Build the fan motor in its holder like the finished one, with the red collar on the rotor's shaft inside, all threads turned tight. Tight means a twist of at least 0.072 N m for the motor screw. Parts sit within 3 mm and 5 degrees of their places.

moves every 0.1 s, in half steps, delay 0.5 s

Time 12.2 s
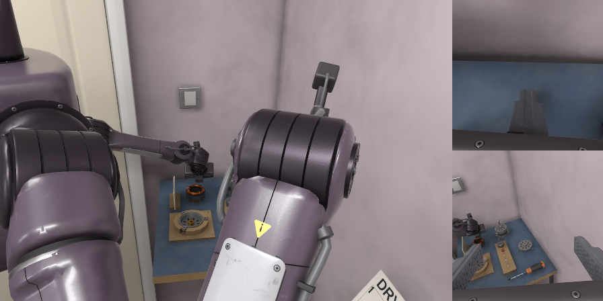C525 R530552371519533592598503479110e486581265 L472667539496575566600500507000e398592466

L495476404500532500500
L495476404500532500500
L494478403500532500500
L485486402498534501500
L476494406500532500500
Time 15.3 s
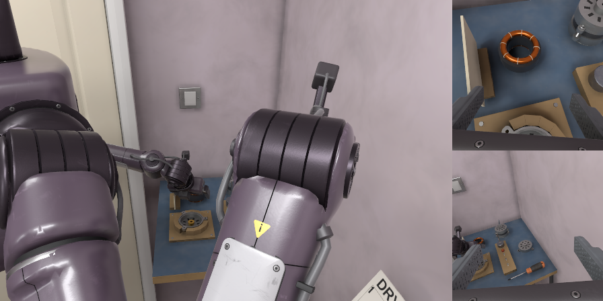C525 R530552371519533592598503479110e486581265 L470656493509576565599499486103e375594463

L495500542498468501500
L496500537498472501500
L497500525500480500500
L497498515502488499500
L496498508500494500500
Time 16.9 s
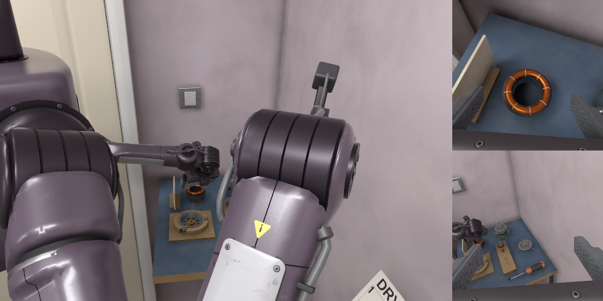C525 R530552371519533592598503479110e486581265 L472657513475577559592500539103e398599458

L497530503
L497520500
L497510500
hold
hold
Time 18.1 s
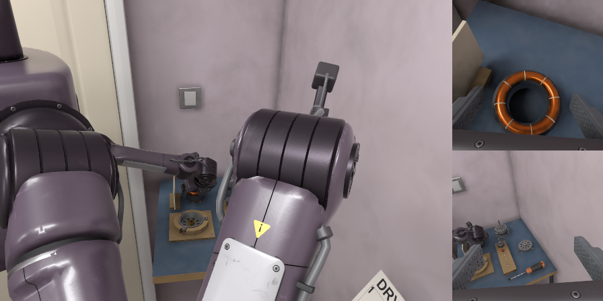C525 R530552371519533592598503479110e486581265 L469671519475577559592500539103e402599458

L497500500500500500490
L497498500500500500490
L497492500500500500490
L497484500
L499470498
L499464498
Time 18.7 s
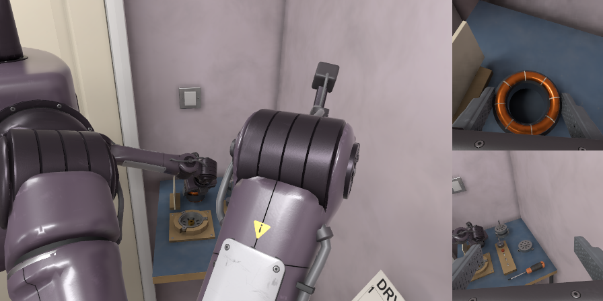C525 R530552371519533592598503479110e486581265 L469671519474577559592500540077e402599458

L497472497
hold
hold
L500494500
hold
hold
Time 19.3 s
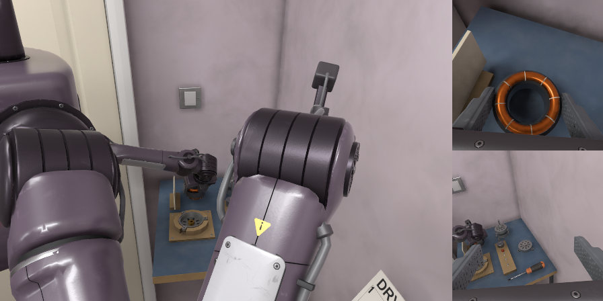C525 R530552372519534592598503479110e486581265 L469667519474577559592500539077e400599459

hold
L497492497
hold
hold
hold
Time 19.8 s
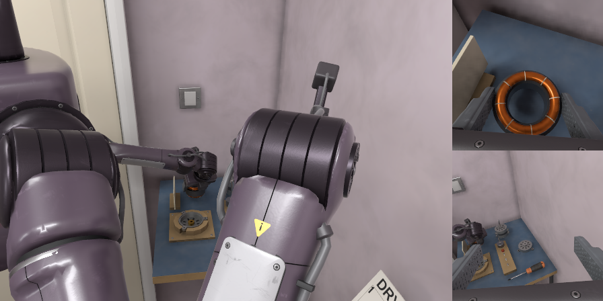C525 R530552371519534592598503479110e486581265 L469666519474577559592500540077e400599459

L499484496502502499500
L500472490502504499500
L500468477500512500500
L500472459500522500500
L502476445500530500500
L504478441501532502500
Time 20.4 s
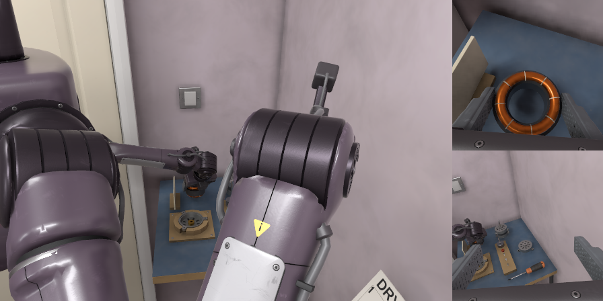C525 R530552371519533592598503479110e486581265 L469665519475577559592500539077e400599459

L502480442503532500500
L499482442500534500500
L495486443500534500500
L489486445500532500500
L483488447500534500500
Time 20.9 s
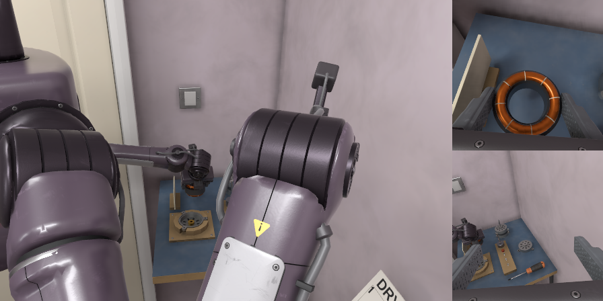C525 R530552371519533592598503479110e486581265 L470658509487577563598500521077e390599459

L479492448500534500500e450476512
L474496449502532499500e451468516
L471496449502532499500e458456524
L471496451500532500500
L472498456500528500500
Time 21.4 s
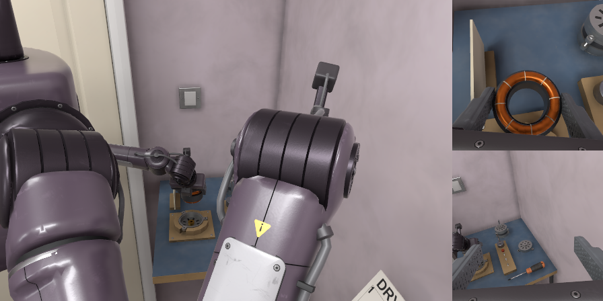C525 R530552371519533592598503479110e486581265 L469655493507577564599500489077e377597461

L479498468500520500500
L487496480500512500500
L494496489500506500500
L496496495
L499496498502500499500
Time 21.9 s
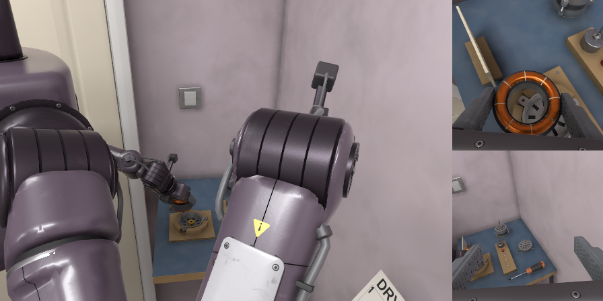C525 R530552371519533592598503479110e486581265 L462655479527577558591500458077e364586467

hold
L497494500
L497496497
L509500495
L526504494
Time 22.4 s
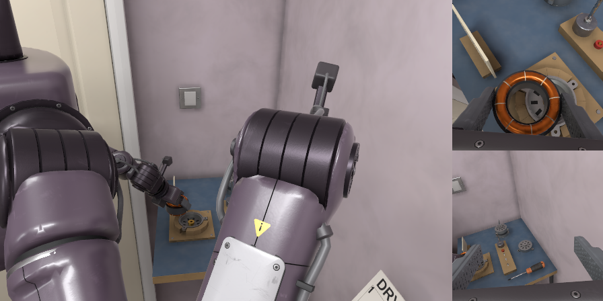C525 R530552371519533592598503479110e486581265 L460655476532577555587500450077e361580470

L542512495
L551518493
L538518493
L516516495
L502518496
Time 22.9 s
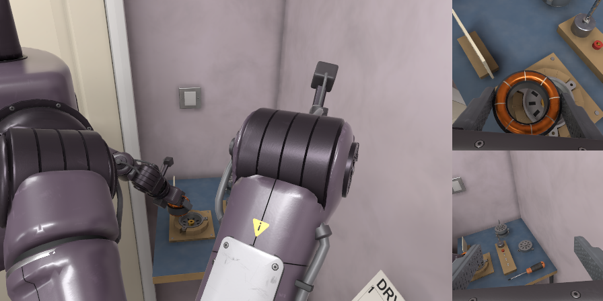C525 R530552371519533592598503479110e486581265 L461656476532577556587500451077e362580470

L496520498
L494518499
L499514498
L500506497
L497498497
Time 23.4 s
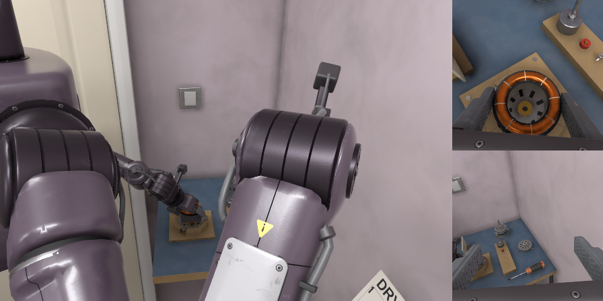C525 R530552371519533592598503479110e486581265 L471662475532577556587500451077e372587468

hold
hold
hold
hold
L497498500500500500515
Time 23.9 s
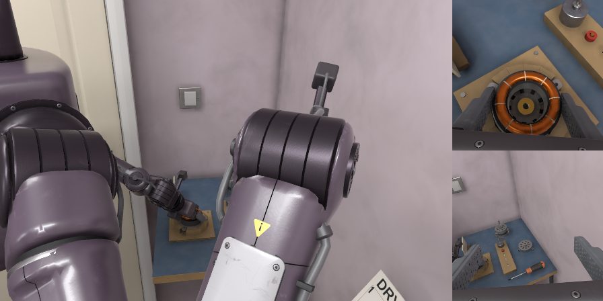C525 R530552371519533592598503479110e486581265 L471667475532577556587500450077e374588468

hold
hold
hold
hold
L497500500
hold
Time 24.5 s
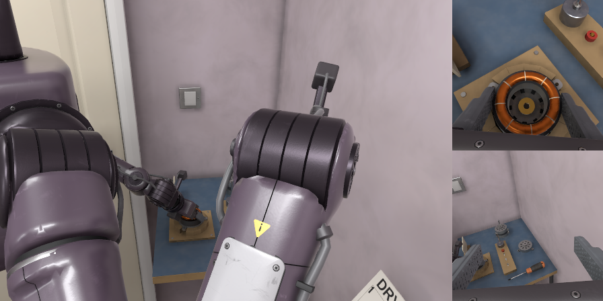C525 R530552371519533592598503479110e486581265 L471667475532577556587500450077e374588468

hold
L496492495
L492480491
L492462486500502500460
L492442481500504500460
L512442498502510499460
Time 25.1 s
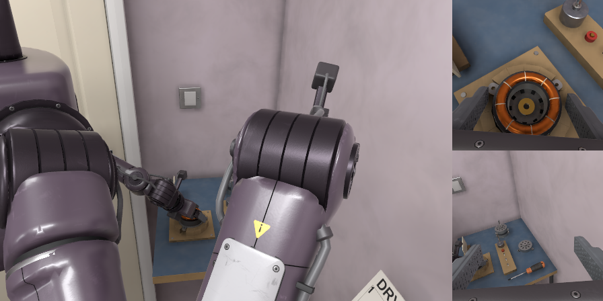C525 R530552371519533592598503479110e486581265 L471667475532577556587500450092e374588468

L545460533502520499500
L570474559502528499460
L578482565502530499464
L578482568502530499500
L577482567502530499500
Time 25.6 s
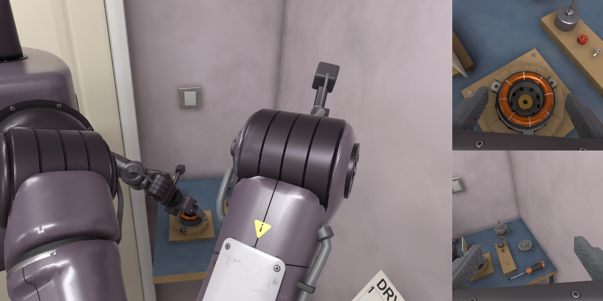C525 R530552371519533592598503479110e486581265 L470659472533577555586500449092e371586469

L569492557502526499500
L555508546502520499500e547508501
L543524535500512497500
L533538525
L523540520500502500500
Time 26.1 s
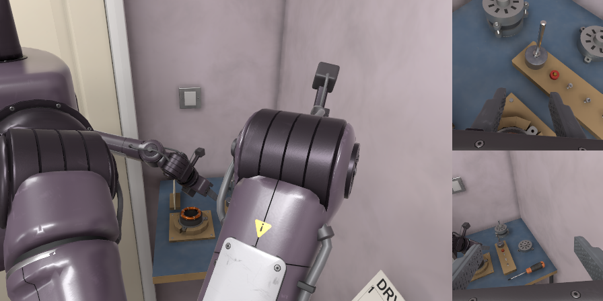C525 R530552371519534592598503479110e486581265 L488651486546575547571500430044e376588469

L517534515
L509520508
L501508502
hold
hold
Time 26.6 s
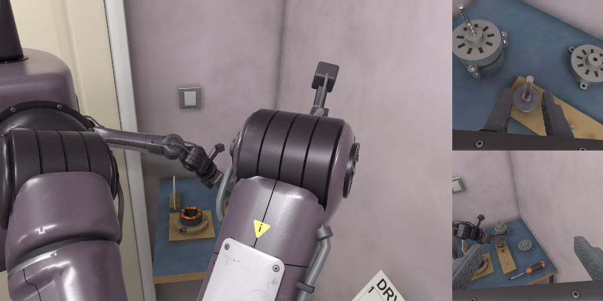C525 R530552371519533592598503479110e486581265 L504655498554575539559500419034e388590469

hold
L497498500500500500466
hold
hold
hold
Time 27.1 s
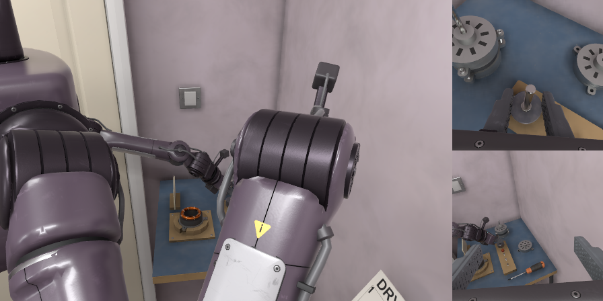C525 R530552371519533592598503479110e486581265 L507661501554575539559500419034e392591468

hold
hold
hold
hold
L499494498
L499486498
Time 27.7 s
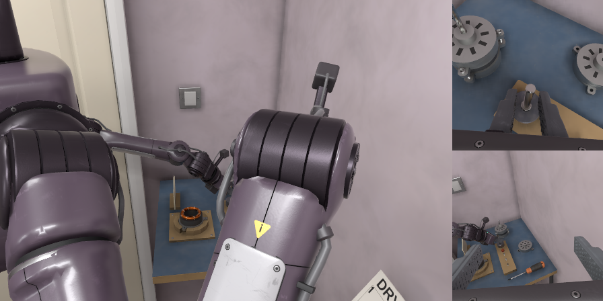C525 R530552371519533592598503479110e486581265 L507661500554575539558500419018e392591468

L498474501
L498464501
L492454493
L483450485
L468454469
L449462449
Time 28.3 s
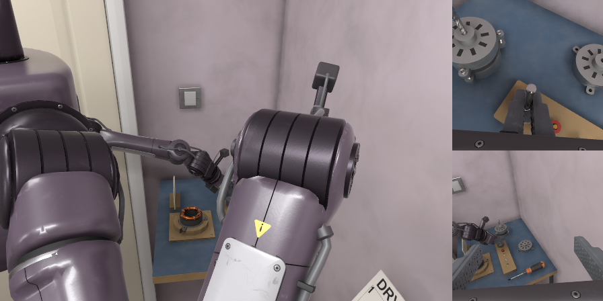C525 R530552371519533592598503479110e486581265 L507659500553575539559500419007e392591468

L436470436502498499500
L429476431
L431482430
L431488430
L433494433500498500500
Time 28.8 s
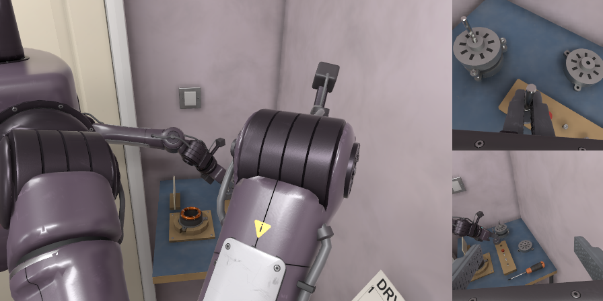C525 R530552371519533592598503479110e486581265 L502648496553575539559500419007e386588470

L436498436
L447500447
L464500465
L479500481
L491498492
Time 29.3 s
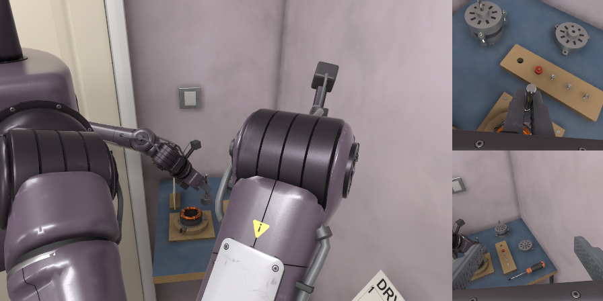C525 R530552371519533592598503479110e486581265 L483643477553575540559501419007e369583471

hold
hold
hold
hold
L495500509
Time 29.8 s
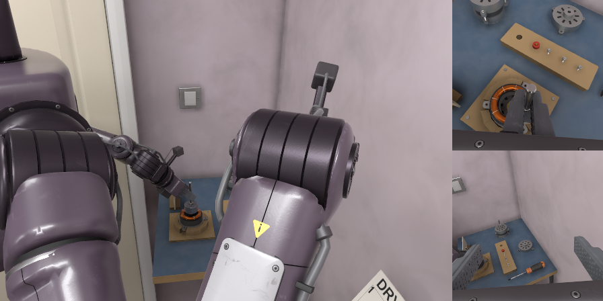C525 R530552371519533592598503479110e486581265 L472643467553575540560501420007e361577472

L493504521
L492508532
L492514535e493498498
L493528521
L495538504
L497536500
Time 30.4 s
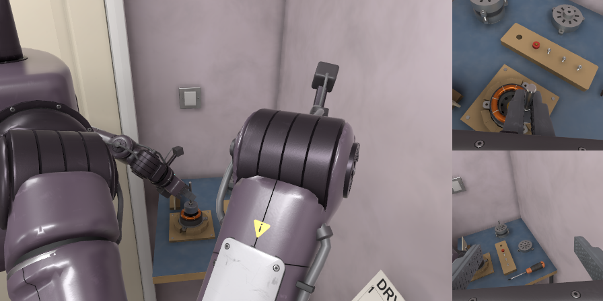C525 R530552371519533592598503479110e486581265 L472643467553575540560501420007e360577472

L497534497
L497528497
L497520500
L497514500
L496512498
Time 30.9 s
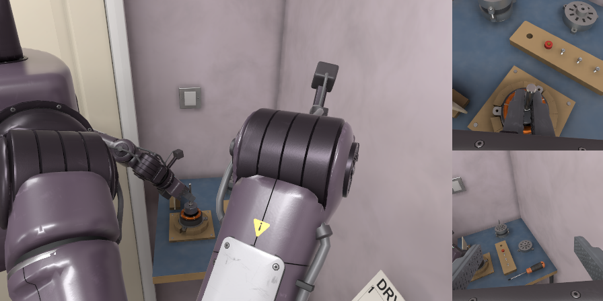C525 R530552371519533592598503479110e486581265 L471650474553575540560500420007e359577471

L499506498500500500500
hold
hold
L496498498
hold
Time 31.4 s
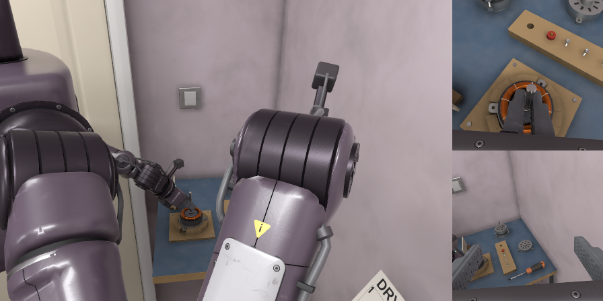C525 R530552371519533592598503479110e486581264 L471657474553575540560500420007e361580470

L497500500500500500521
hold
hold
hold
hold
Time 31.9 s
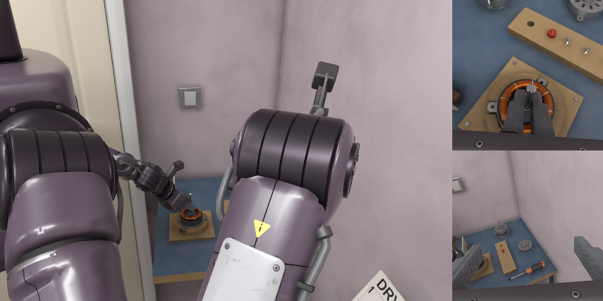C525 R530552371519533592598503479110e486581264 L471659474553575540560500420007e361581470

hold
L493492495
L486480488
L489468493500496500500
L502456506500492500503
L527452527500486500500
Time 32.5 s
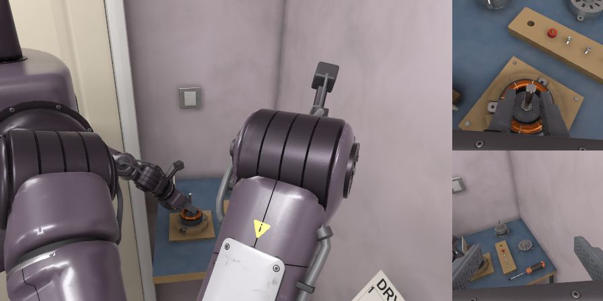C525 R530552371519533592598503479110e486581264 L471659474553575540560500420028e361581470

L553458550500478500500
L570462565498474501500
L574462566498474501500
L574478551500476500500
L574504528500478500500
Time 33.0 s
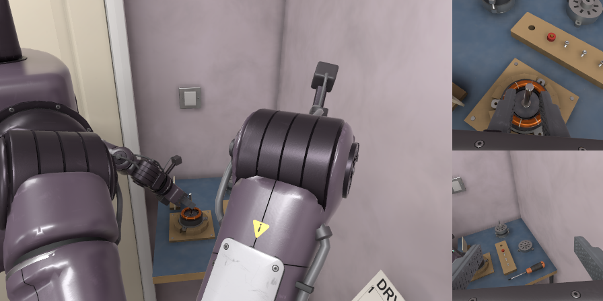C525 R530552371519533592598503479110e486581265 L470652473552575541562500422028e360578471

L566534499498480501500
L552560469500486500500
L537572463502494499500
L527570479502496499500
L522564498
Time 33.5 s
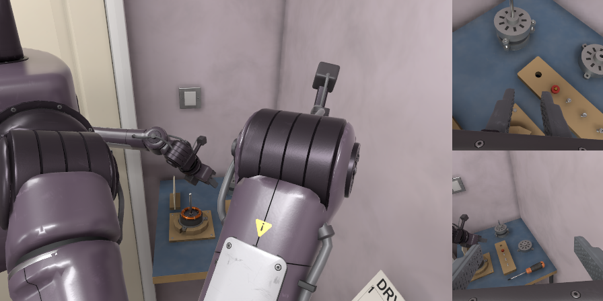C525 R530552371519534592598503479110e486581265 L489643489541575551578500438031e378591467

L518556513499500498500
L513548520
L509536518
L504522512
hold
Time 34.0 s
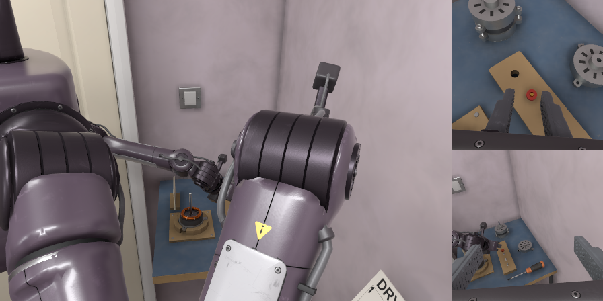C525 R530552371519533592598503479110e486581265 L504658484534576556585500448031e397594464

L496500501
hold
hold
hold
hold
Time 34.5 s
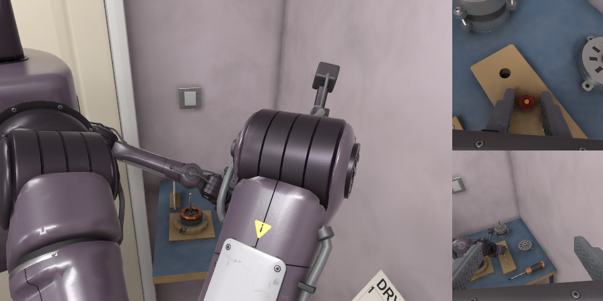C525 R530552371519533592598503479110e486581265 L508670488534576555585500448031e405595462

L498500501
hold
hold
hold
hold
L497498503500500500481
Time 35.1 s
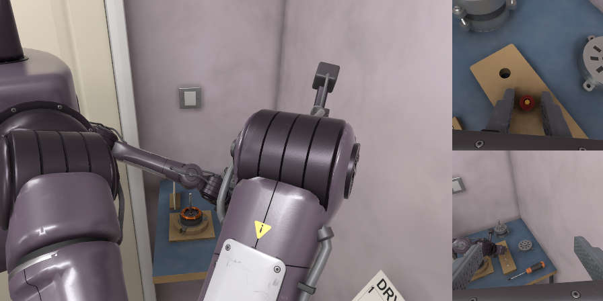C525 R530552371519533592598503479110e486581265 L508670489534576555585500448031e405595462

hold
hold
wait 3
L497498500
L497494500500500500493
L497488500500500500504
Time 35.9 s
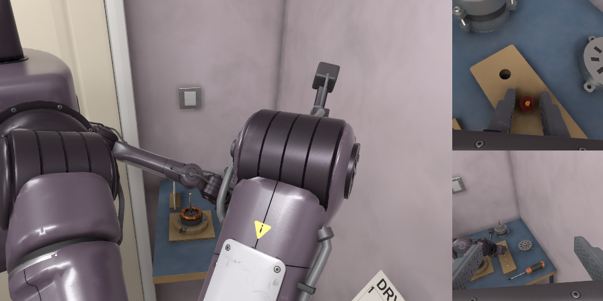C525 R530552371519533592598503479110e486581265 L508671489534576555585500448021e405595462

L497480500
L496470501
L492456499
L483444495500502500500
L464434490500508500500e449498510
L449428484500510500500
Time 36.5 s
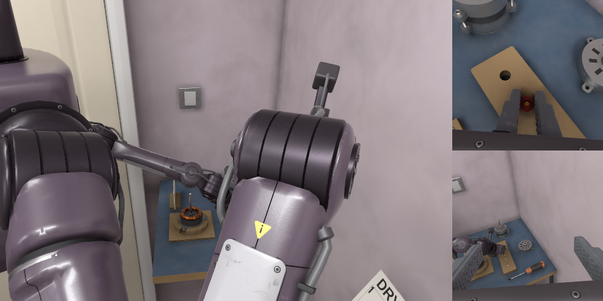C525 R530552371519533592598503479110e486581265 L508669489534576555585500448017e404595462

L439428482500512500500
L435432480500512500500
L429446475500514500500
L423462475500516500500
L423478475500516500500
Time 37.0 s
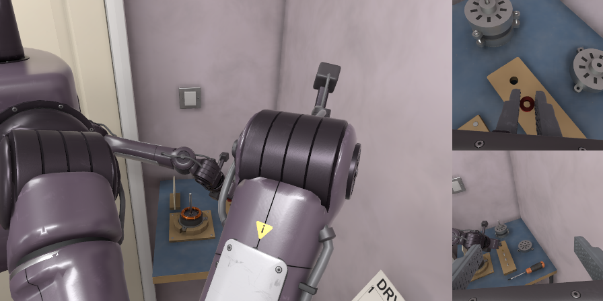C525 R530552371519533592598503479110e486581265 L503654487536576554583500444017e397594465

L427492474500516500500
L445500480500512500500
L466504489498506501500
L485502494
L496500498500502500500
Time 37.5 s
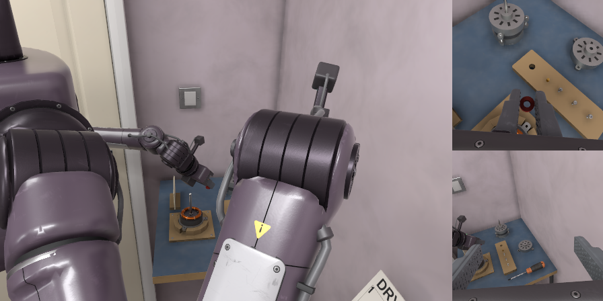C525 R530552371519533592598503479110e486581265 L484639481544576549575500433017e375590467

hold
L497500500
hold
L496498498
L492500491
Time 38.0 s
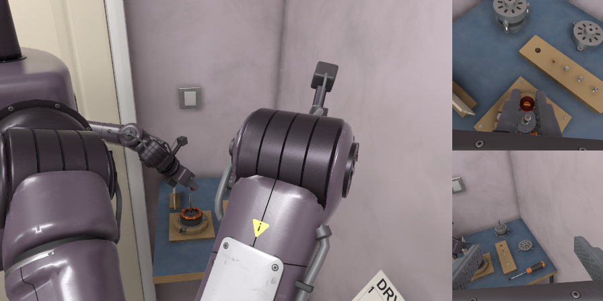C525 R530552371519533592598503479110e486581265 L474639477547576545569500428017e362581470

L487500484
L487500484
L490504488
L493506495
L497506500
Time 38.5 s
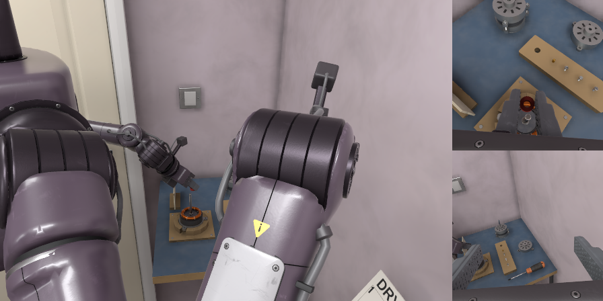C525 R530552371519533592598503479110e486581265 L473639477547576545569500428017e362581470

L498508501
L499508498
L499506498
hold
L497500500
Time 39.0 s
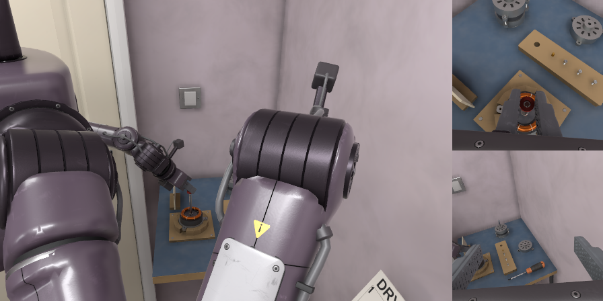C525 R530552371519533592598503479110e486581265 L471641474547576545569500428017e360579470

L497500500
hold
hold
L499510498
L497522500
L497538500
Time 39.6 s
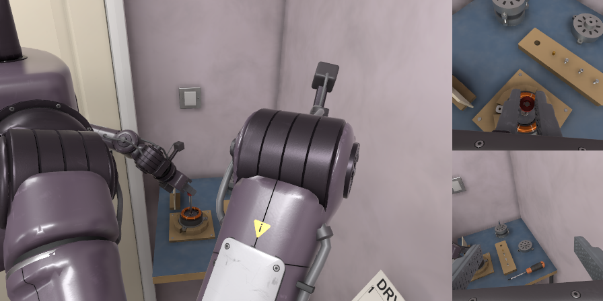C525 R530552371519533592598503479110e486581265 L471642474547576545569500428017e361579470

L497550500
L497552497
L497546497
L499534498
L497522500
L496516498
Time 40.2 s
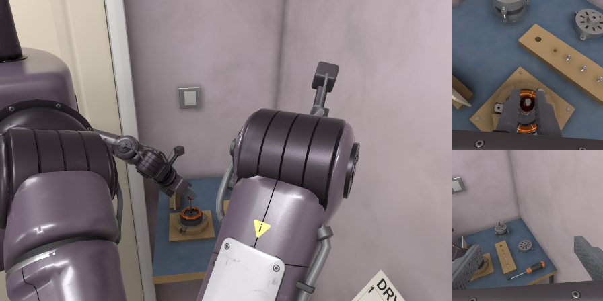C525 R530552371519533592598503479110e486581265 L471648474547576545569500428017e361580470

L497514497
hold
hold
hold
hold
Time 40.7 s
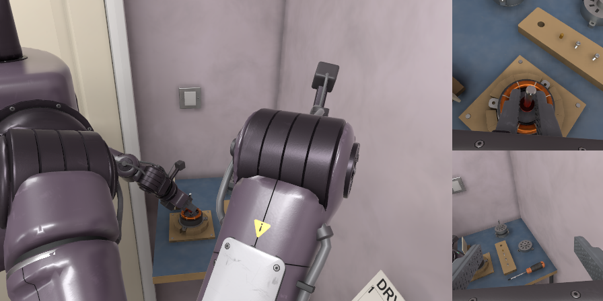C525 R530552371519533592598503479110e486581265 L471659474547576545569500428017e364583469

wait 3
L496498498500500500510
L496498498500500500509
hold
hold
L495494497
L490482490
L486464488500500500520
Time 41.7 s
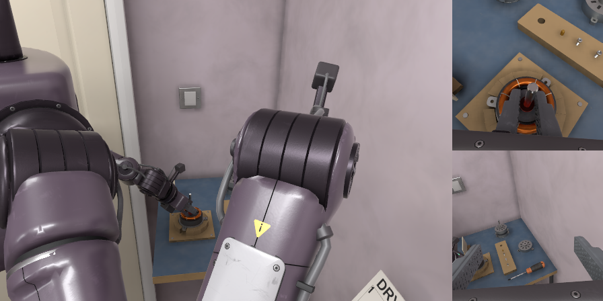C525 R530552371519533592598503479110e486581265 L471661474547576545569500428017e364583469

L488444492500504500500
L508436509500508497500
L539436536500512497500
L568456543502516499500e534522501
L588486532502518499500e555542495
